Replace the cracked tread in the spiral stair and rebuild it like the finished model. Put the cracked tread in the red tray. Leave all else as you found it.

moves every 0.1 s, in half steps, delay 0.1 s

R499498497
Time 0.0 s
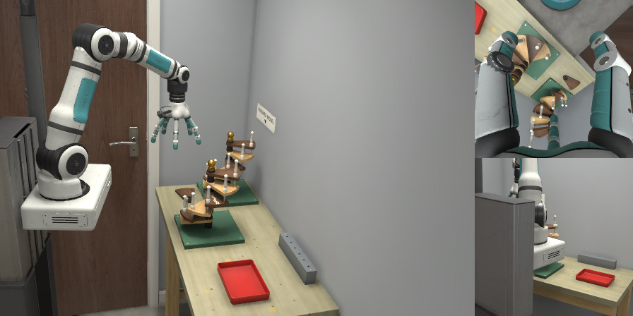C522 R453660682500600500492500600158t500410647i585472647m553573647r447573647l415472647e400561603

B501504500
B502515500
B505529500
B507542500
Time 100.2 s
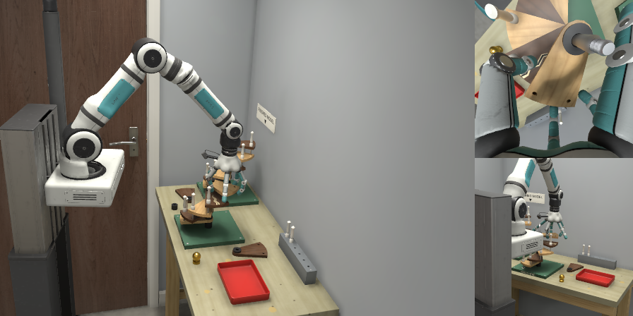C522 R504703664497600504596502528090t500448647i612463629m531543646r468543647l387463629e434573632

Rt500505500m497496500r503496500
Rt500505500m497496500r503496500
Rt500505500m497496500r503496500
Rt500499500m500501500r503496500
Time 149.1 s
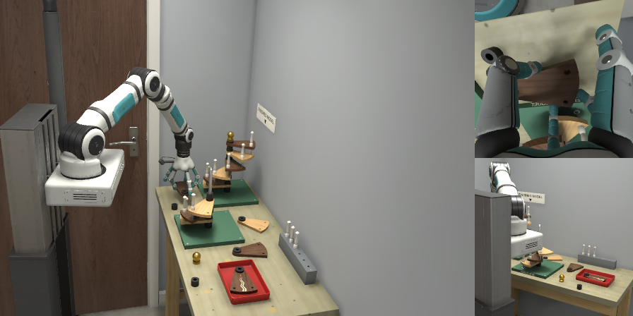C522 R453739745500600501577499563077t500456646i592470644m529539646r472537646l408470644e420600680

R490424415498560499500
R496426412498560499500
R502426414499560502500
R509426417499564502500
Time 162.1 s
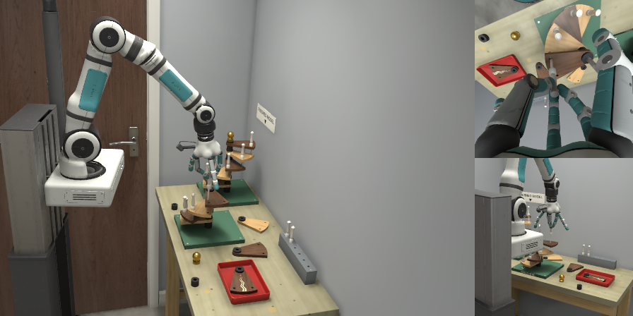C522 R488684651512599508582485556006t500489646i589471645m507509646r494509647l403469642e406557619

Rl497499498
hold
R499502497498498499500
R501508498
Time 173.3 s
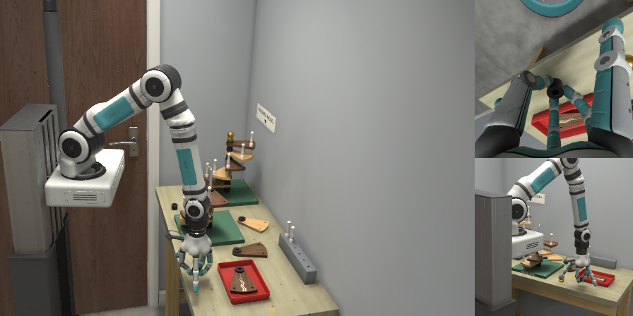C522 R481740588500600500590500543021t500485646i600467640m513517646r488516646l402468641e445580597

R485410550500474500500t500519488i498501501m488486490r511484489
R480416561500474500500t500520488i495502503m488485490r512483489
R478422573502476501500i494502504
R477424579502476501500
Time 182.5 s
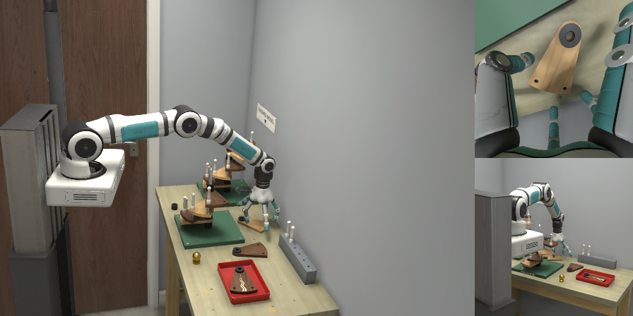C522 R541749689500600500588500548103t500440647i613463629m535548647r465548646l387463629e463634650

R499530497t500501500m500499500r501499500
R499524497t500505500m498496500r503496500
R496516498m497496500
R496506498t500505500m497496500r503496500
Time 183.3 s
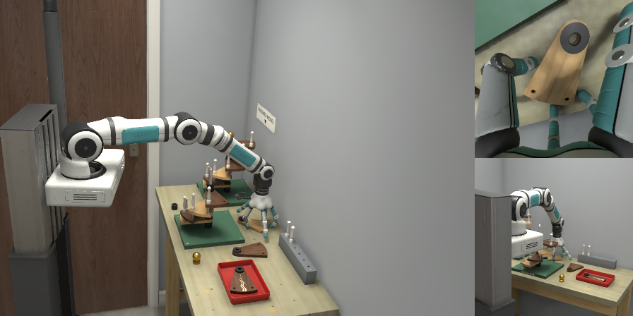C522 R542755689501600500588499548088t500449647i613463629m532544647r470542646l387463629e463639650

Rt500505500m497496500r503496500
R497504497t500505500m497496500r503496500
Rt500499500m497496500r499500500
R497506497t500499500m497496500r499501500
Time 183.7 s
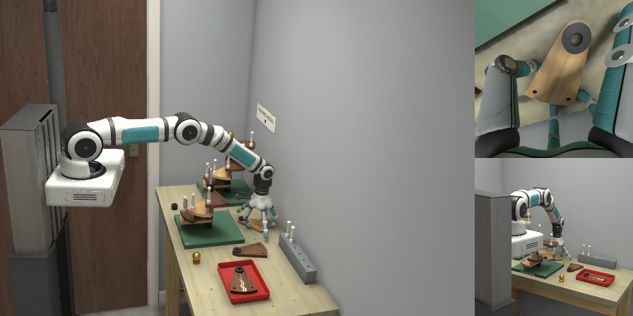C522 R542755689500600500588500548081t500453647i613463629m530542647r473538647l387463629e463640650

Rm497496500
R495508496m497496500
R495508496499502502500
Rt500503500m498498500r501498500
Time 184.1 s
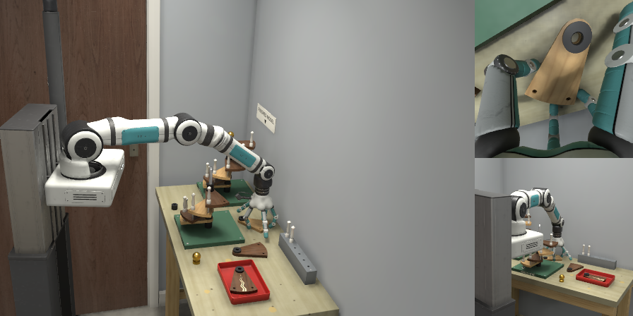C522 R542755690500600500588499548082t500452647i613463629m530541647r472539647l387463629e463640650

Rt500511497i497501503m494492498r506492498l503501503
Rt500519495i494502505m489487496r510487496l505502505
Rt500520494i494502505m488484496r511485496l506502505
Ri494502505m487484496r511486496l506502505
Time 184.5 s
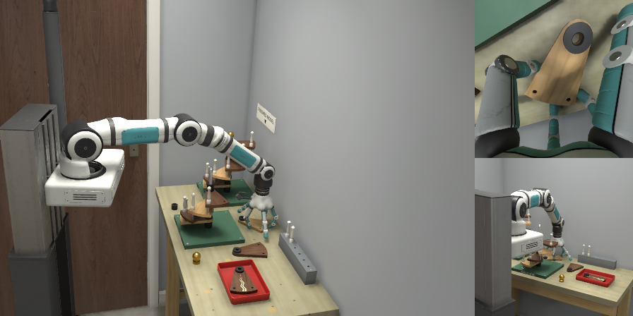C522 R542755690500600501588500547077t500455646i608465633m529539646r473537646l391465632e463640650

R495492496i494502505l506502505
R493474495i494502505l506502505
R497442497t500519494i494502504m488484495l506502504
R498414499500502500500r512488496l506502504
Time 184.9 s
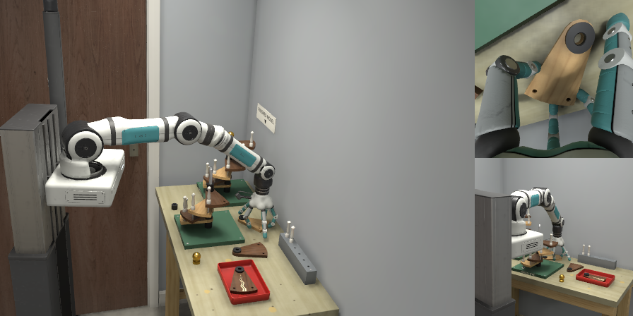C522 R541752689500600500588500547076t500456646i602467638m529539646r473535646l398467638e463635650

R498398499500504500500i497501502l506502504
R496392498500504500500i495502503l506502504
R493390495500504500500
R491392492500504500500
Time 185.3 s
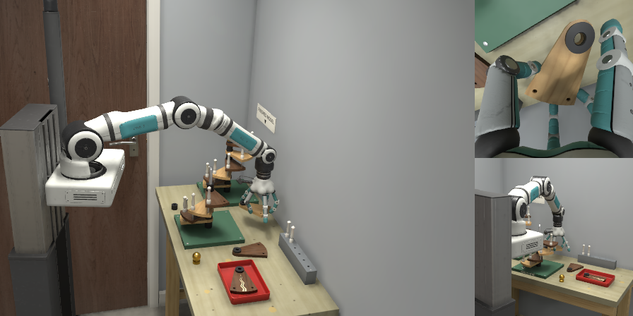C522 R541731689500600500589500545076t500456646i596469642m529539646r474536646l405469643e460617649

R484398487500506500500
R476402481i498501501
R465408474499504502500
R458414471499504502500
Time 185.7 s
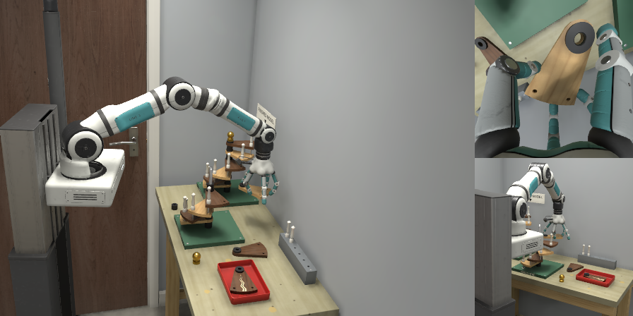C522 R537710686501600500591499542076t500456646i593470643m529539646r474536646l407470644e453600645

R449420465500504500500i498501501r513488495l499500499
R443424460502504501500
R433430454501504503500i498500501l500500499
R428436450499504502500i498500501m487484495l502500501
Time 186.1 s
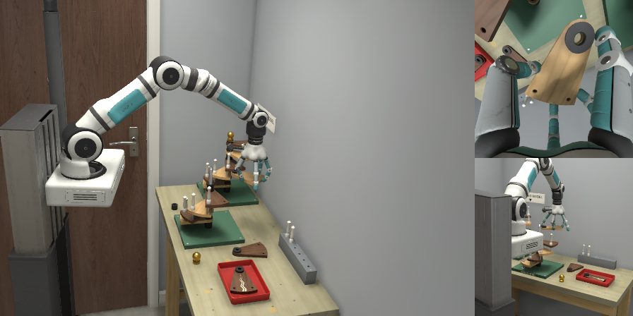C522 R526693679501600501592499539076t500456646i592471644m530539646r474536646l406470643e442582638

R425438446500506500500r512488496l504501502
R423438446
R430448451499504502500
R444460459499504502500
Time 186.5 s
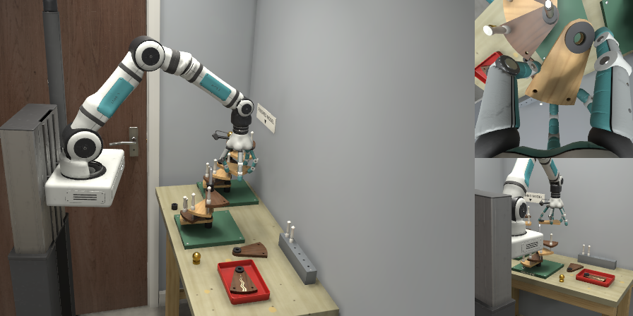C522 R510681668501600501593499536076t500456646i590471645m530539646r474536646l410471645e427567630

R463486474r513489496l501500500
R480510485499502502500
R492514492
hold
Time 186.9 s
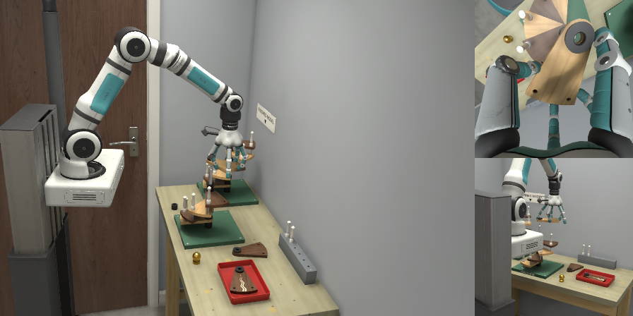C522 R504679664500600501594500534076t500456646i590471645m530539646r474536646l411471645e423565628

R497498497
hold
hold
R498504499501502498500
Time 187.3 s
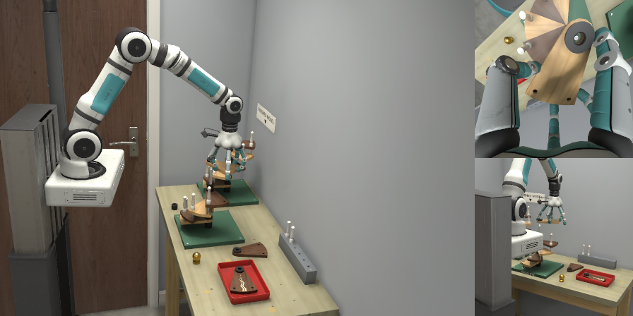C522 R504680663500600500594500534076t500456646i590471645m530539646r474536646l411471645e423565628

R500514500501506498500
R501518498
R499518497
R497518497
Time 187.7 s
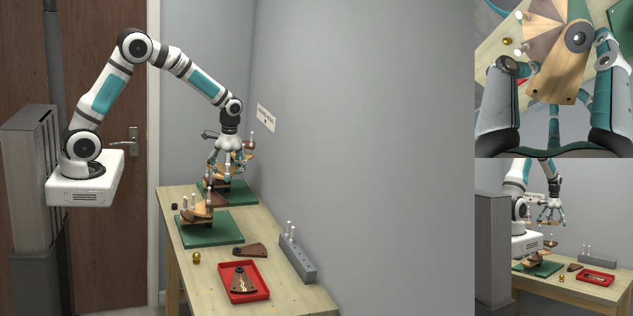C522 R504683664501600501595499532076t500456646i590471645m530539646r474536646l411471645e424566629

R496518498
R498520499t500518495m486484495r514489495
R499524497
R497536497
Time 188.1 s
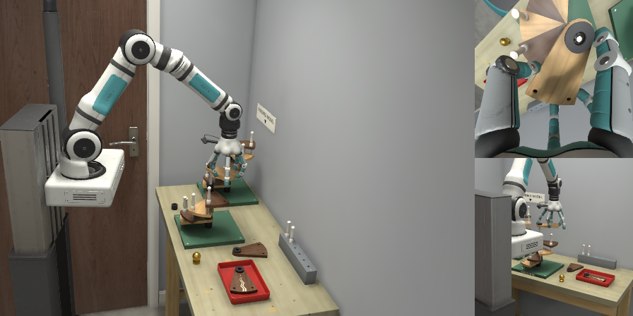C522 R504688664501600501595499532076t500456646i590471645m530539646r475536646l411471645e427567630

R497548497
R497550497
R497544497501500498500
R497530497
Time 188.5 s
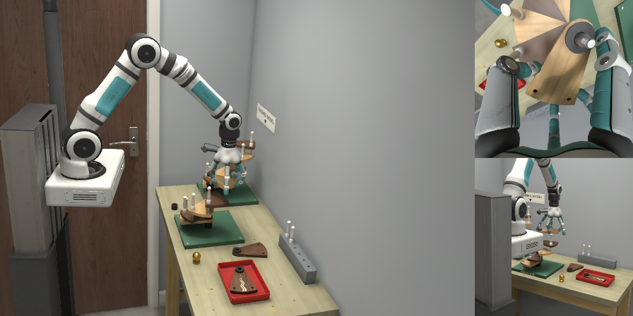C522 R504698664501600501595499531076t500456646i590471645m530539647r475536646l411471645e431571632

R498518499
R498508499
hold
hold
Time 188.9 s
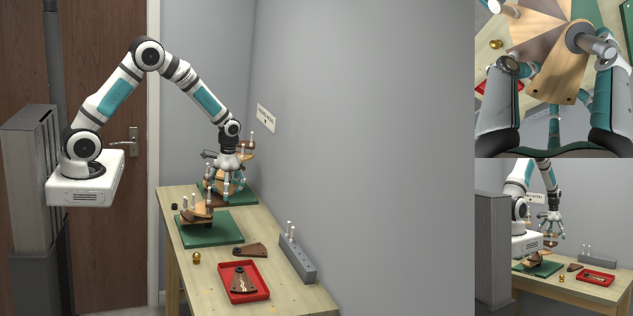C522 R504702664501600501595499531076t500456646i590471645m530539647r475536646l411471645e433572632

Rt500511497m491490497r509493497
R497496497t500502500m498498500r501499500
Rt500499500m500501500r500501500
hold
Rt500499500m501500500r500501500
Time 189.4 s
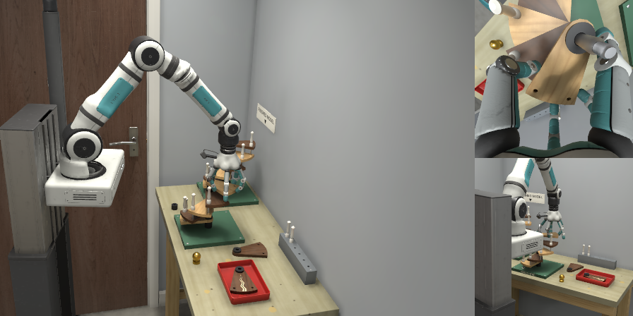C522 R504701664501600501595499531080t500454646i590471645m531541647r473538647l411471645e432572632

hold
Rt500496500m502503500r498503500
Rt500492500i510496494m503506500r495507500l489497494
Ri511496493m502504500r495505500l487496492
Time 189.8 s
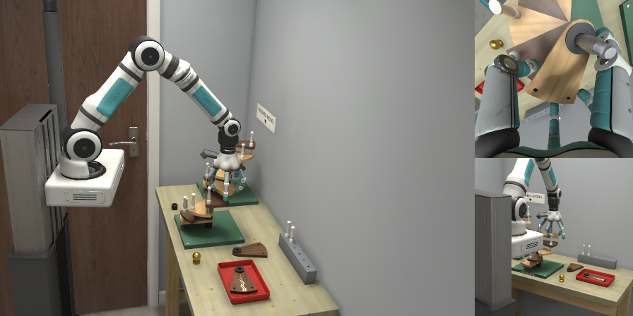C522 R504701664501600501595499531087t500450646i592470644m533543647r471541647l409470644e432572632

Rt500496500i518494488m500502500r497503500l487496492
R499492497m498499500l489496492
R498474499i510497492l491497494
R501452498t500502500i505499496r501498500l491497493
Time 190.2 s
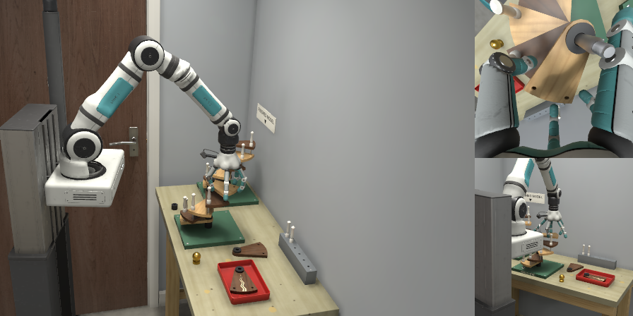C522 R504698664501600501595498531092t500446646i610464632m532545647r469544647l391465633e431571632

R507432494501500498500t500506500m497496500r503495500
R520430489502502496500t500509500i502499498m495494500r505492500
R542448483502502494500t500511500m494492500r506491500
R563474475t500511500m493491500r507491500
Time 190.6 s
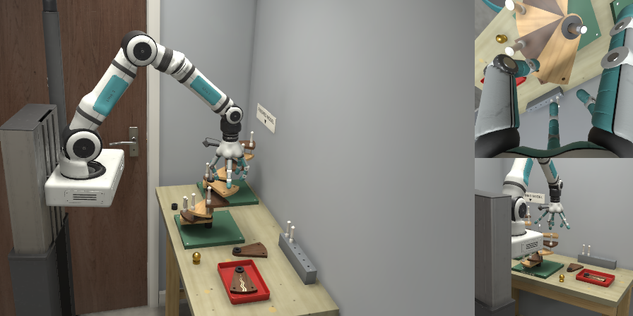C522 R509686662504600502595496531076t500455646i612464630m528539647r473537647l387463629e428568629

R583498468502500496500t500511500m493490500r507491500
R594514464501502494500t500511500m493490500r507490500
R594526464501502492500t500511500m493490500r507490500
R591532465501500492500t500511500m493491500r507490500
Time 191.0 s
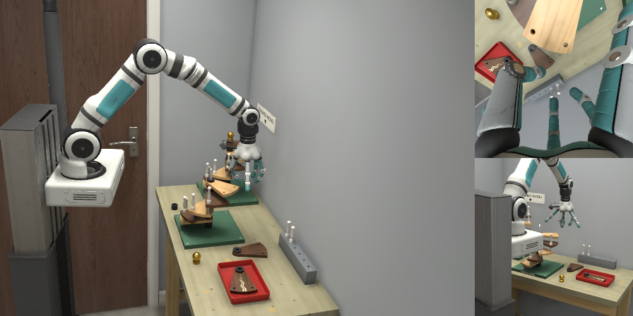C522 R528689655507600503595492530048t500469647i612463630m520528647r481525647l387463629e439575628

R588538466503500493500t500510500m493491499
R586544467503502493500t500505500m496495499r504495499
R583550468501502492500t500503500m497495500r503496500
R581556469501502492500t500503499m499498499r502497499
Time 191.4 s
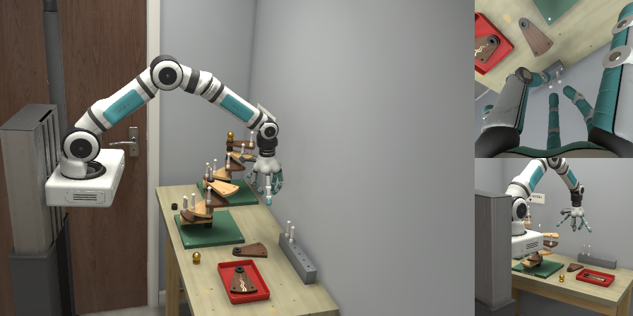C522 R548698648511599504595488529029t500478647i612463629m514520647r487518647l387463629e452588626

R579562468501500492500t500501500m500499500r500499500
R576566469501500492500m499498500r500499500
R571566471501502492500t500505498i499500501m497496498r504495498l501500501
R560560478t500499500m499499500r500501500
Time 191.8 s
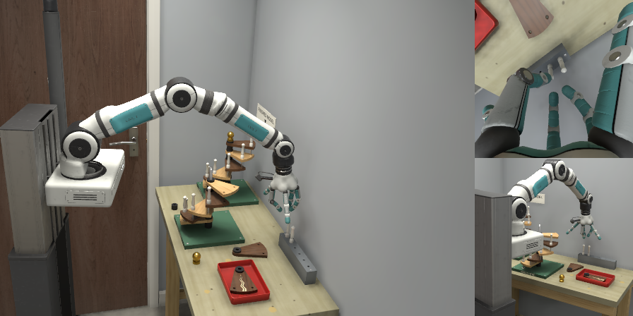C522 R564712642516599505595484528024t500481646i612463630m512517646r488516646l388463630e463606624

R536550487502500494500t500499500i500500499r500501500l500500499
R514538493m500501501
R502518496t500499501i502500498l498500498
Ri502500498l498499498
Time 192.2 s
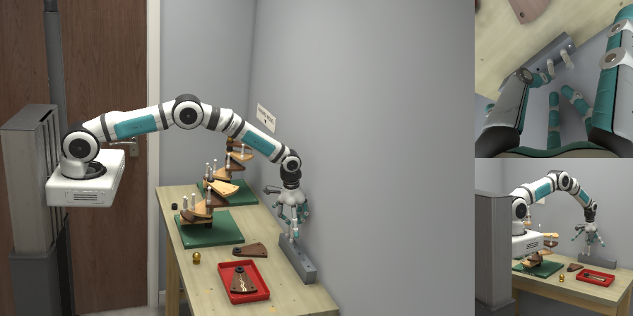C522 R570721640518598506594482528025t500480646i609464632m512517646r488516646l390464632e467615623

Rl498499498
Rl496499496
R498504499i502499498
R498520499
R498536499
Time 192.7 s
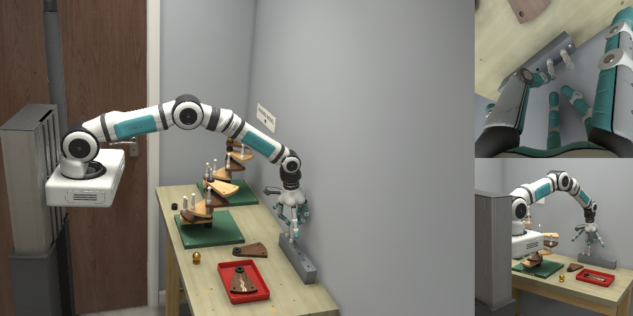C522 R570722641518598506594481528025t500479647i608465633m512517646r488516646l390464632e467617623

R499542497i504499496
R497536497
R497518497
hold
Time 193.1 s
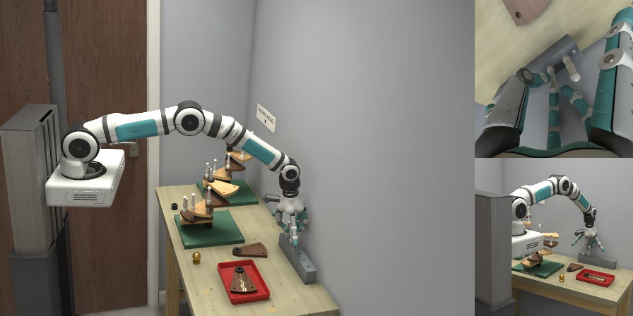C522 R570730641518598506594481528025t500479647i608465633m512517646r488516646l390464632e469621623

hold
Rt500503500i505498496m499498500r501498500l498499498
Rt500506500m498496500r502496500
Rm497496500r503496500
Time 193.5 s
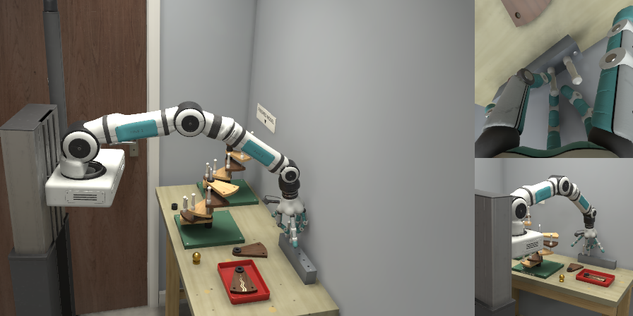C522 R570730641518598506594481528021t500482647i611464631m511516647r489515646l390464631e469621623

Rt500506500m497496500r503496500
Rt500506500m497496500r503496500l498499498
Rt500506500m497496500r503496500
Rt500501500m497495500r501499500
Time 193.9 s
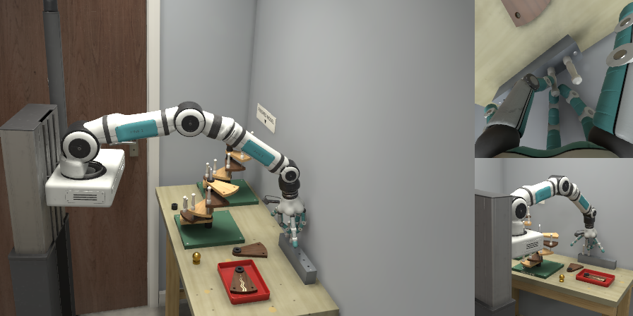C522 R570730641518598506594481528011t500488648i613463629m508512647r492511647l389464631e469621623

Rt500509494i499501501m495494495r505494495l499500499
Rt500520486i494502505m490486488r510486488l502501502
Rt500525481m487482484r513482485l506502505
Rt500520486i494502505m490485488r511485489l508503506
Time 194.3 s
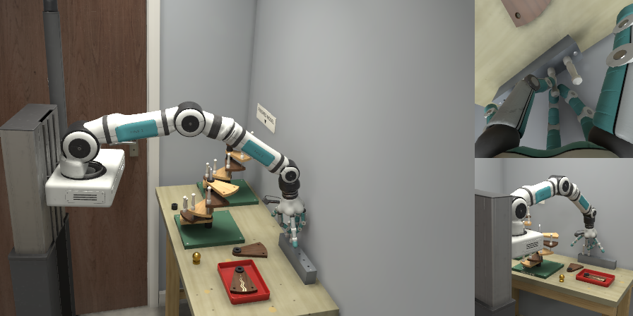C522 R570731641518598506594481528007t500490646i608465633m507510646r492510646l391465633e469621623

Rt500519487i494502505m490485489l507502505
Ri494502505l506502505
Ri494502504l506502504
Ri494502504l506502504
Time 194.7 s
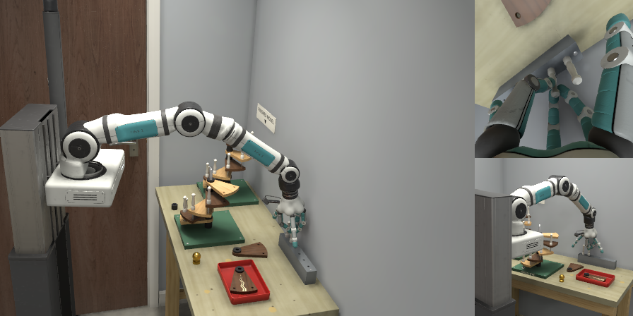C522 R570731641518598506594481528007t500490646i602467638m507511646r492510646l399467639e469621623

R498494499i493502504
R498482499i493502504l504501503
R498466499i493502504l504501502
R499450497i494502503l502501501
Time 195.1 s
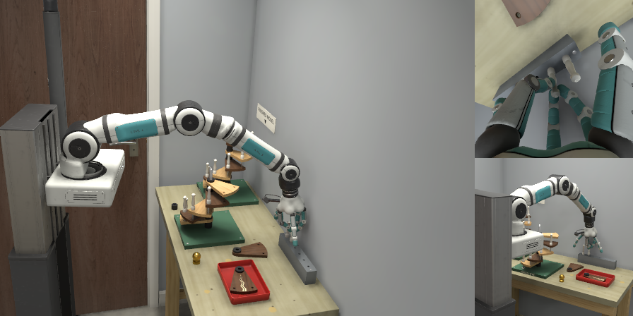C522 R570727641518598506594481528007t500490646i594470643m507511646r492510646l405469643e468619623

R497436497
R494426498501498498500i497501501l501501500
R485422500500494500500
R456428505499488502500t500518488l503501501
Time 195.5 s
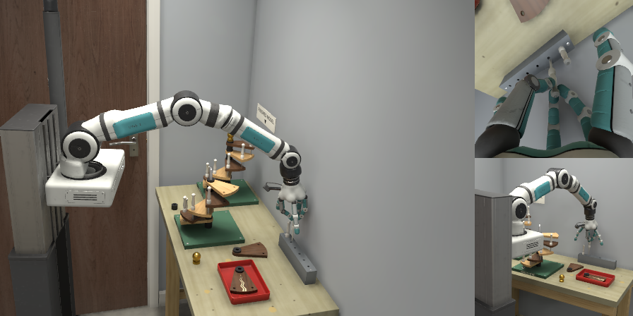C522 R568711641518598506593481531007t500490646i589471645m507511646r492510646l407470644e465609623

R432434512499482502500l504501502
R413438515499480502500t500519487m490484488r512485488
R406440517499478502500t500522485m488482486r513483486
R403440518499478502500t500524482m487480483r515481484
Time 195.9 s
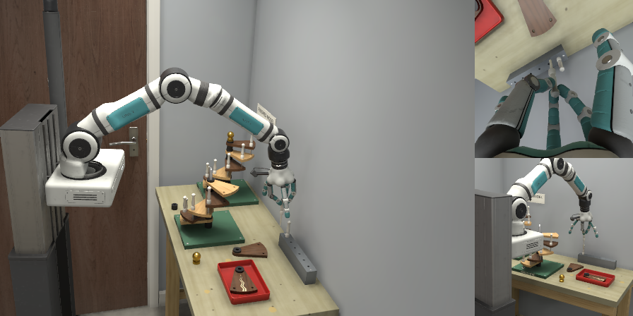C522 R552699644517598508588482543007t500490646i589471645m507510646r493510646l411471645e453589623

R405438518499480502500t500526481m486479482r515480483
R405440518498480504500
R405440518498478504500
R403440518501478503500
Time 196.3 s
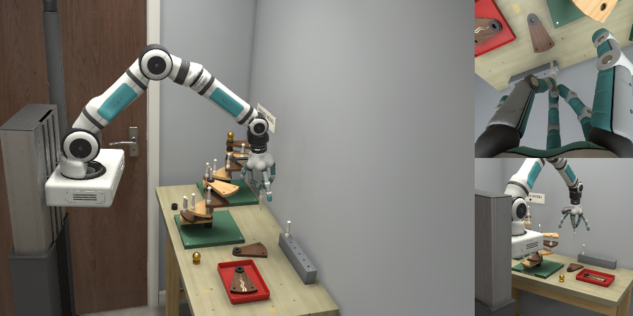C522 R532687649515599509581483556007t500490646i589471645m507510646r493509646l411471645e437573623

R404440516501478503500
R405440518498478504500
R410442518498480504500
R419452516499482502500
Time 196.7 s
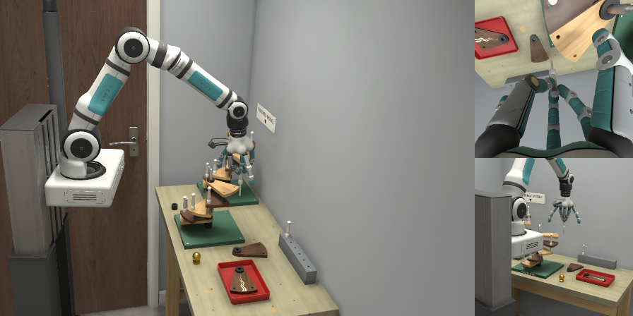C522 R512674653512599511571484568007t500490646i589471645m507510646r493509646l411471645e419562621

R437468510499484502500
R461496505499488502500
R482514501499492502500
R494512499
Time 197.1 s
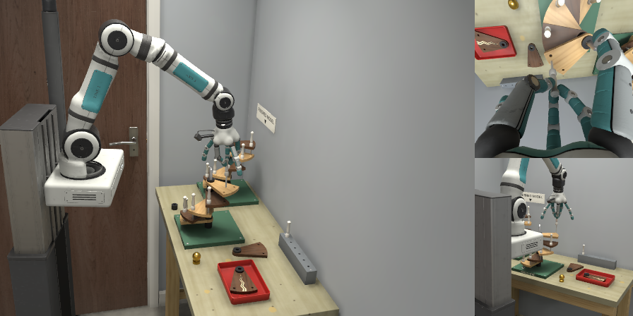C522 R502672655511599511565485575007t500490646i589471645m507510646r493509646l411471645e412559620

R498502499501498503500
hold
hold
R497500497
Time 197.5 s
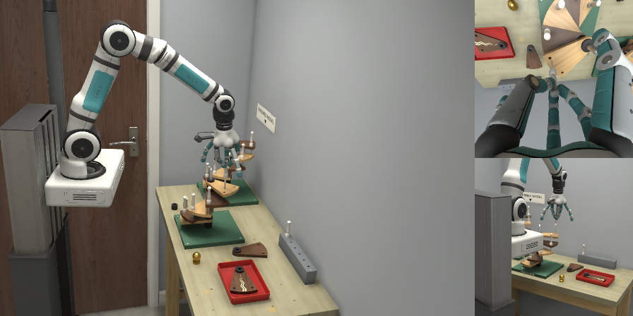C522 R502673655509599511564485575007t500490646i589471645m507510646r493509646l411471645e413559620

R497504497498500499500
R497508497497500501500
R497508497497500501500
R497508497497500501500
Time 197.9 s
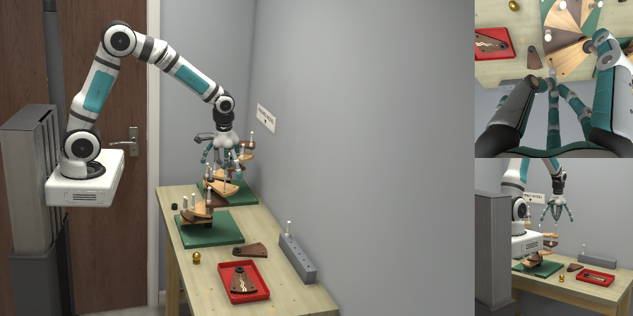C522 R502675655509599510564487576007t500490646i589471645m507510646r493509646l411471645e414560621

R497510497
R499510497
R499510497
R497510497
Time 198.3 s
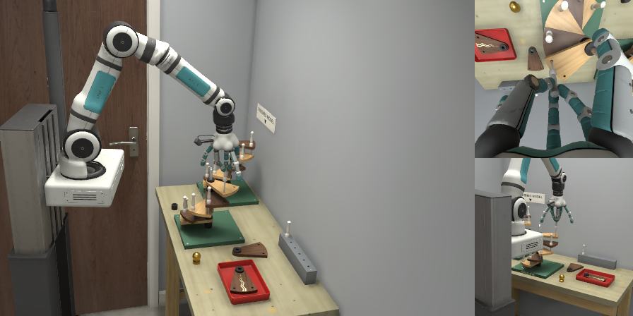C522 R502677655508599509564488576007t500490646i589471645m507510646r493509646l411471645e415560621

R497510497
R498508499
R500508500
R500508500
